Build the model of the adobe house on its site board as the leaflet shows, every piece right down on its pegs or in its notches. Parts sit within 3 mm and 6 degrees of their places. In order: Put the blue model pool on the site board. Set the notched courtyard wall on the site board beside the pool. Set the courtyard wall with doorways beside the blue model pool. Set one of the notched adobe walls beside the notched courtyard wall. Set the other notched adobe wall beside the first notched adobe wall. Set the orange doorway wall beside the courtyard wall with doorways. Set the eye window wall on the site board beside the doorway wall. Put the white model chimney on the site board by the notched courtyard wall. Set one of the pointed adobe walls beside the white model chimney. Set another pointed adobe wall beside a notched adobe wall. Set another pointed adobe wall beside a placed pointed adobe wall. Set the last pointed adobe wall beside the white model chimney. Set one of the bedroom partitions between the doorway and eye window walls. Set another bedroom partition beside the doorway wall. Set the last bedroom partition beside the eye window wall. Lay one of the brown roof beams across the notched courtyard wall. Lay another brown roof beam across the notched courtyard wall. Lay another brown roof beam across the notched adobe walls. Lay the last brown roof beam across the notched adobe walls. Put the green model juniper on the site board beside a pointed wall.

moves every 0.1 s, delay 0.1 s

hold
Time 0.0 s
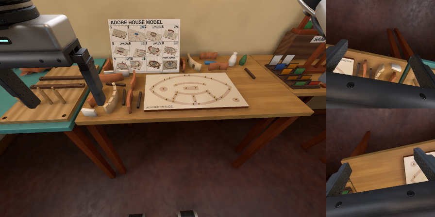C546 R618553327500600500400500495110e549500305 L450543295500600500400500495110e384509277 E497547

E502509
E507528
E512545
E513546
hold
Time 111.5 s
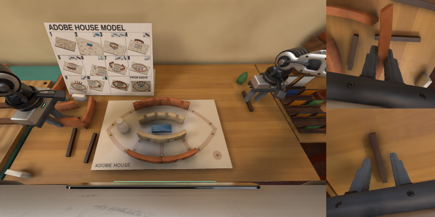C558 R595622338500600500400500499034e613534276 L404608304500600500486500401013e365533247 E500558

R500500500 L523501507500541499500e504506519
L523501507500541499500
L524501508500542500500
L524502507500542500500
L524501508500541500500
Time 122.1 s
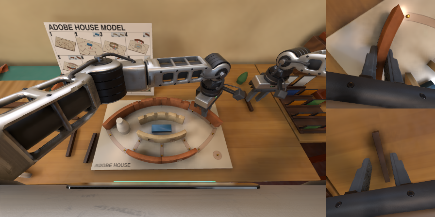C558 R595622338500600500400500499034e613534276 L537618318513598488432500426013e462554303 E500558

L500502500
L500503500
L500504500
L500505500
L500505500
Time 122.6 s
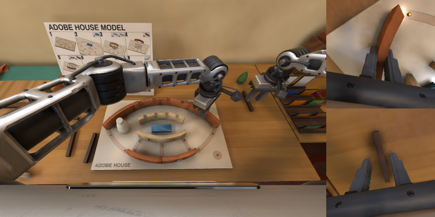C558 R595622338500600500400500499034e613534276 L537620318513598488432500426013e462555303 E500558

L500505500
L500504500
hold
L500502500
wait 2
L500500500
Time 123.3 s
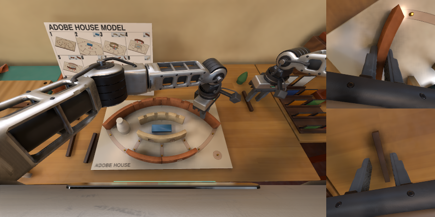C558 R595622338500600500400500499034e613534276 L537621318513598488432500426013e462556302 E500558

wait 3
L500500500500500500514
L500500500500500500511
hold
hold
L500496500
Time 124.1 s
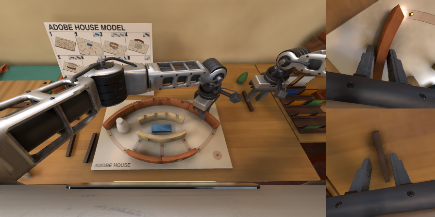C558 R595622338500600500400500499034e613534276 L537621318513598488432500426024e462556302 E500558

L500486500
L499472500
L497456500
L489449501500499501506
L473454502500496501500
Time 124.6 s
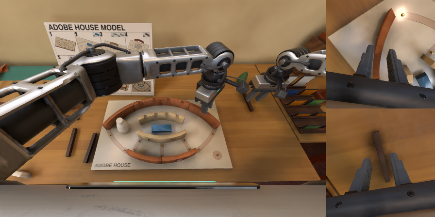C558 R595622338500600500400500499034e613534276 L536606318513598488433500426024e460551305 E500558

L456468504501494501500
L444487505501493501500
L439502505500492502500
L438509506500490502500
L437510506500490502500
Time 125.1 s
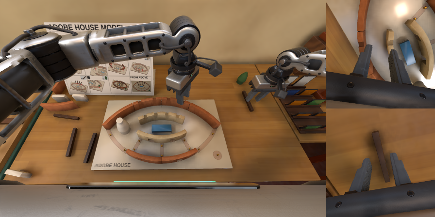C558 R595622338500600500400500499034e613534276 L509596320512599492443500418030e435545310 E500558

L437511505501489502500
L437511505501489503500
L437510505500489503500
L438509506500488503500
L438509505501488503500
